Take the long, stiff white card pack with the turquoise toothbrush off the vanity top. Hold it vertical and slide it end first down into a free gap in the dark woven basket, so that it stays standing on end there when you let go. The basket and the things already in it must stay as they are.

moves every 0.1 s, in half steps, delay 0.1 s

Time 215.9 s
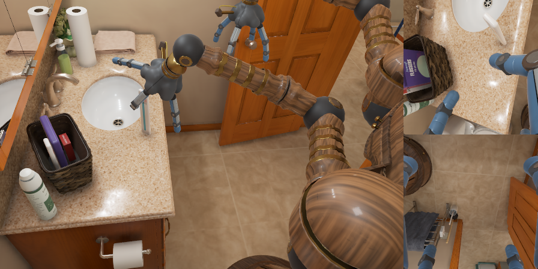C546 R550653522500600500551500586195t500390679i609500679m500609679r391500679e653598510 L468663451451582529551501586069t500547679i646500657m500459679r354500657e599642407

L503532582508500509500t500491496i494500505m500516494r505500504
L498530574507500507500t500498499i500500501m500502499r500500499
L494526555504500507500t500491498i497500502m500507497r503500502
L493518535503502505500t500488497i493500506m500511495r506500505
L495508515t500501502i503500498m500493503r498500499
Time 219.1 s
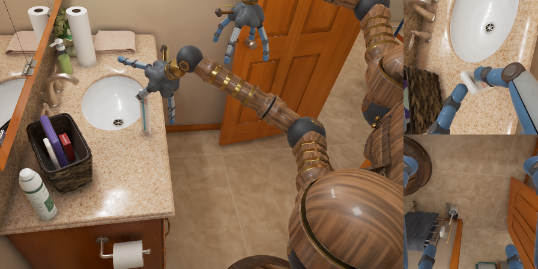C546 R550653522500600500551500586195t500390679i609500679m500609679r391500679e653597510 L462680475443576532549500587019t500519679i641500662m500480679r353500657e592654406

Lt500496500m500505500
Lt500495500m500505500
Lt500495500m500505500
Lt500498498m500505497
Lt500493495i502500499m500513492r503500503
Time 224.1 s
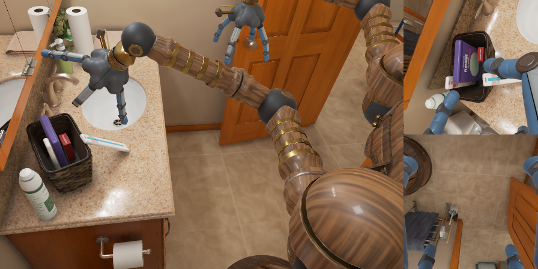C546 R550653522500600500551500586195t500390679i609500679m500609679r391500679e653597510 L427651432436576512518500598062t500541679i646500658m500459679r359500662e567638413

L508536509500464500500r497500497
L510536508500466500500r494500495e500522496
L509536506500464500500e495518496
L510536508500464500500r495500496
L507536507500464500500r497500497
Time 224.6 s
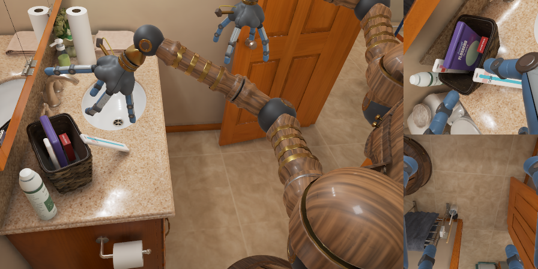C546 R550653522500600500550500586195t500390679i609500679m500609679r391500679e653597510 L429661434436576489483500599062t500541679i646500658m500459679r355500659e567644411

L507540507500466500500
L506546506501468502500
L504548502503468501500
L503552501503470501500e472510496
L504556500505472501500
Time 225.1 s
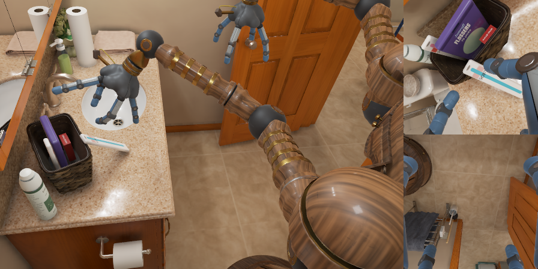C546 R550653522500600500550500586195t500390679i609500679m500609679r391500679e653597510 L430674436441575470453498588062t500541679i646500658m500459679r354500657e561649410

L504558500505472501500
L502554499504474502500
L501546497504480502500
L501532497503486501500
L502514499
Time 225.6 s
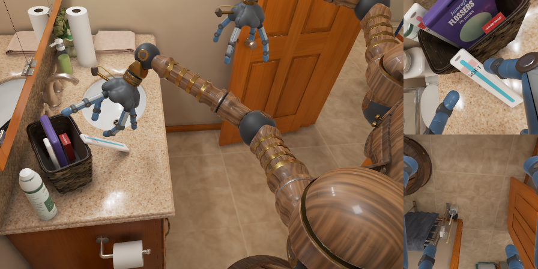C546 R550653522500600500550500586195t500390679i609500679m500609679r391500679e653597510 L431688436447575460435494576062t500541679i646500658m500459679r354500657e555654408

L502502496502498499500
hold
hold
L494508490501502502500e496500500
L486520485t500498499i498500502m500503499r503500503
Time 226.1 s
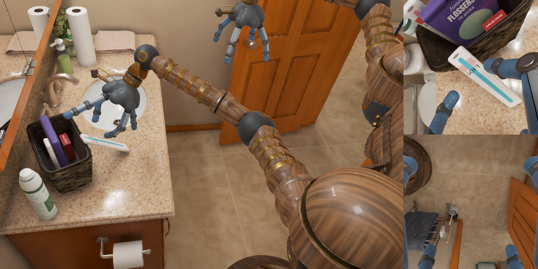C546 R550653522500600500551500586195t500390679i609500679m500609679r391500679e653597510 L430690435447575461434493575062t500541679i646500658m500459679r354500657e555654408

L484526482503502501500t500498500i500500499m500502500r500500501
L485526479503504501500t500499500i499500500r501500501
L486524481t500499500i497500502m500502500r502500501
L486520485501502502500t500501500i502500499m500501500r499500499
L488518488t500499500i499500501m500502499r499500499
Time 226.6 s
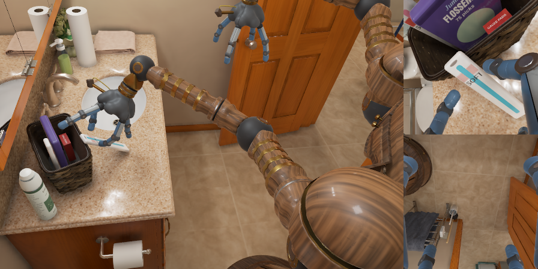C546 R550653522500600500551500586195t500390679i609500679m500609679r391500679e653597510 L426697431446576463436492576058t500539678i644500659m500462678r359500662e554659406

L491514489i502500499m500501500r495500496
L491512489i499500501m500502500r497500497
L492510491i497500503m500502500r499500499
L496506493i501500499m500500501r498500498
hold
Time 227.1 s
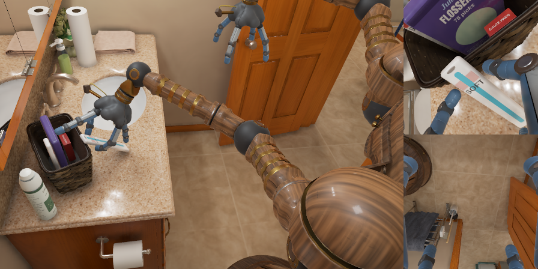C546 R550653522500600500550500586195t500390679i609500679m500609679r391500679e653597510 L424700430446575463436492577055t500538678i644500660m500463678r356500659e553661405

hold
Lt500498501m500503500
Lt500496501m500506500
Lt500496500
Lt500494500m500506500
Lt500494500m500506500
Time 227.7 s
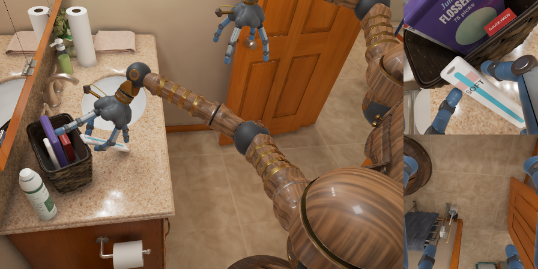C546 R550653522500600500550500586195t500390679i609500679m500609679r391500679e653597510 L424700430446575463436492577047t500534679i643500660m500468679r354500657e553661405

Lt500495500m500506500
Lt500494500m500506500
Lt500497499i502500498m500504498r502500502
Lt500498498i499500500m500504497r505500504
Li499500501r506500505
